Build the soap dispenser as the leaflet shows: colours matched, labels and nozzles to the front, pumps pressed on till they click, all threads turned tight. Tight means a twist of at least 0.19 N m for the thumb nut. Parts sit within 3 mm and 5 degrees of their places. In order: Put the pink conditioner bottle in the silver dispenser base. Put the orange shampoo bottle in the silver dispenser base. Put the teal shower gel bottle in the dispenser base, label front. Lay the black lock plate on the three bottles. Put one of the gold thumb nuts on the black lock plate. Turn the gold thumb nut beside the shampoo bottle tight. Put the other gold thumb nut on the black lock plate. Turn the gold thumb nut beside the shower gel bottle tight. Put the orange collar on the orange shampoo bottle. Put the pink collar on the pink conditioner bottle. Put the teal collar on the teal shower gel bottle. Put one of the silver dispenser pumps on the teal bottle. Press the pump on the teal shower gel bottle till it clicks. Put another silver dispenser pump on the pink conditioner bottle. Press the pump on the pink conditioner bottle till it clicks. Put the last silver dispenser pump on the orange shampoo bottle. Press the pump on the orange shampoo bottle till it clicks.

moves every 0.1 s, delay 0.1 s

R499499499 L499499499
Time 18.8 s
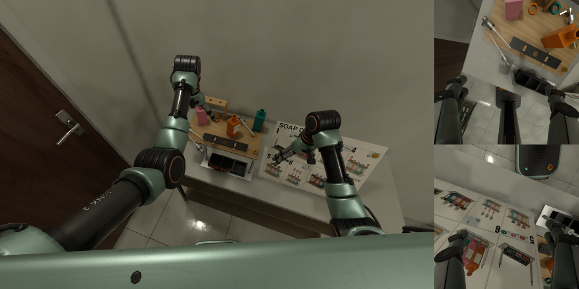C555 R576652333500600500400500494126t500425646i512574647m488574647e585620259 L474631370500600500600500506126t500575645i512426647m488426647e462592293

R499496499 L499496499
R499490499e499491502 L499490499e499490501
R500481499e499482501 L499482498e499482501
R500474499e499477502 L499475498e499476501
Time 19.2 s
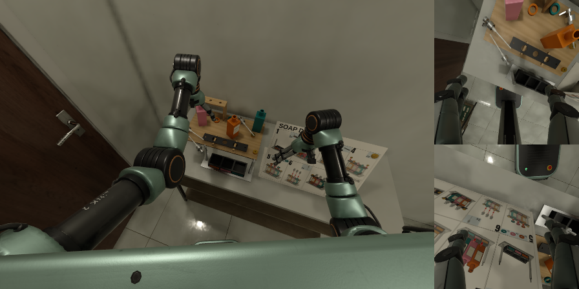C555 R576652333500600500400500494126t500425646i512574647m488574647e585621259 L474631370500600500600500506126t500575645i512426647m488426647e462593293

R499471498e500477503 L499471498e499475502
R499473498e499478503 L499473498e499476502
R499477499e499479502 L499478498e499477501
R499479499e498478501 L499479499e499477501
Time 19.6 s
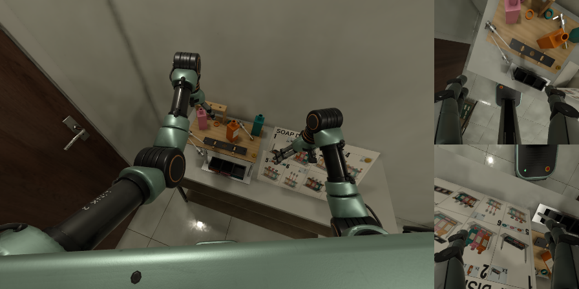C555 R576650333500600500400500494126t500425646i512574647m488574647e586621259 L474629370500600500600500506126t500575645i512426647m488426647e462593294

R499480499e498479501 L499480499e499477501
R499484499e497480499 L498484498e498479500
L498492498
hold
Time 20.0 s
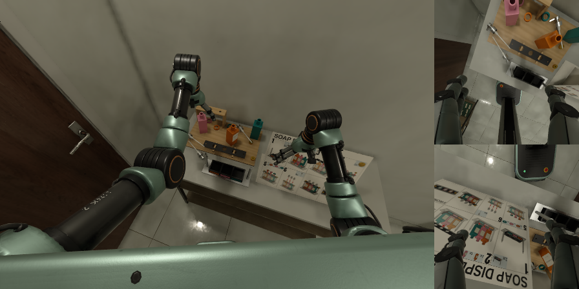C555 R576652333500600500400500494126t500425646i512574647m488574647e585621259 L474631370500600500600500506126t500575645i512426647m488426647e462593293

hold
hold
hold
hold
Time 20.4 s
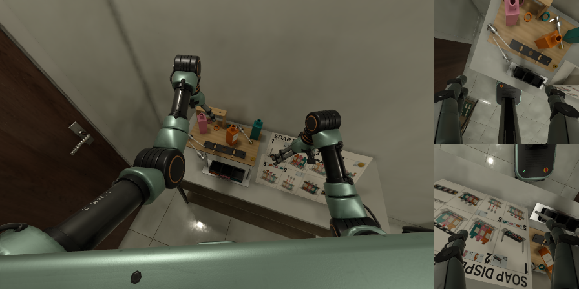C555 R576652333500600500400500494126t500425646i512574647m488574647e585620259 L474631370500600500600500506126t500575645i512426647m488426647e462592293

R499498498 L495500498
L483506498500498499500
L467514498500496499500
L451521498499495499500
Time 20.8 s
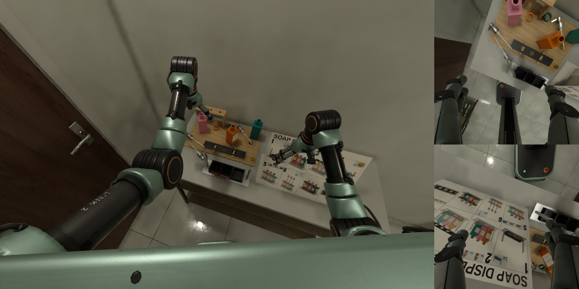C555 R575652333500600500400500494126t500425646i512574647m488574647e585620259 L469633370500600500600500507126t500575645i512426647m488426647e460593293

L440524496499494499500
L431525493500493499500
L432523489501494500500
L436519487501495501500
